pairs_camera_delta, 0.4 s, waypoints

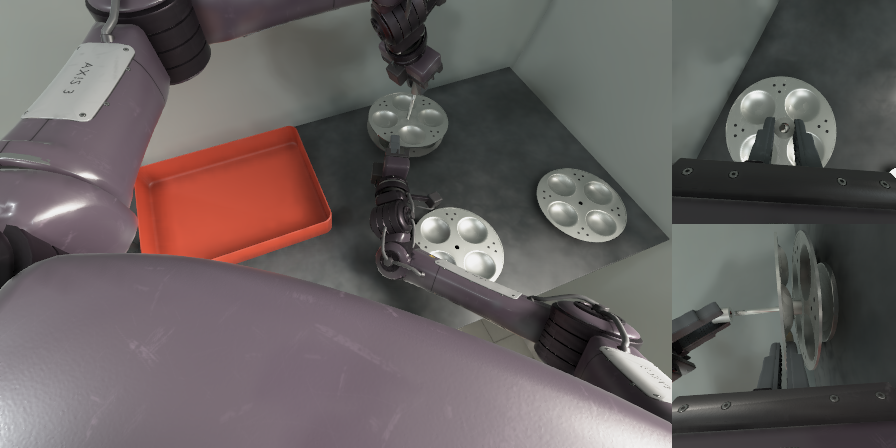R 133 -185 687, 13 -86 50, -1 50 86, 5. L 172 -296 639, 38 8 92, 65 68 -33, 20. Base. Camera 1367, 0 -44 -90

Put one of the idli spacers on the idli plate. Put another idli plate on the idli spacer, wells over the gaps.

R: position x=+0 y=+1 z=+0 rotation rx=+0.7 ry=+0.2 rz=-0.1 grip=+19 | L: position x=+0 y=+0 z=+0 rotation rx=+0.1 ry=-0.3 rz=+0.1 grip=-20 | base forward=+0 left=-1 turn_left=+0.0
